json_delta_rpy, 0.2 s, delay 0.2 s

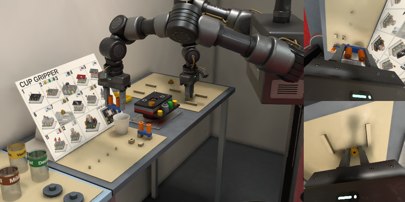R 378 -207 14, 0 0 -100, 47 89 0, 25. L 661 219 150, 0 0 -100, 88 -47 0, 55. Base. Camera 455 1579 728, 5 -92 -38, -100 -5 0

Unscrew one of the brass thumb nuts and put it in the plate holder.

{"right": {"grip": 0.36}, "left": {"grip": 0.44}}
